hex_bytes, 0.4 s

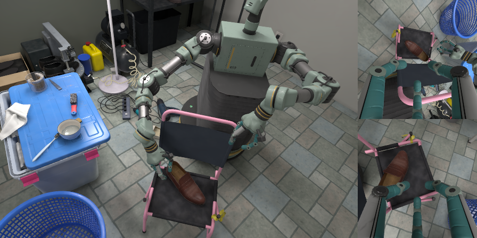R 40 974 538, 44 84 -31, -79 20 -58, 38, tips 0 -27 147, 23 13 146, -23 13 147. L 316 703 551, -32 94 -10, -82 -33 -46, 53, tips 0 34 146, 30 -17 146, -30 -17 147. Camera 1418, 8 73 68, 99 -11 0

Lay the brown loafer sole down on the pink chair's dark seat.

63F6E4AE78E09326EDB9D8007F38058008008008008008007F77FE7E680D7FB7EAA08800800800800800800800800800
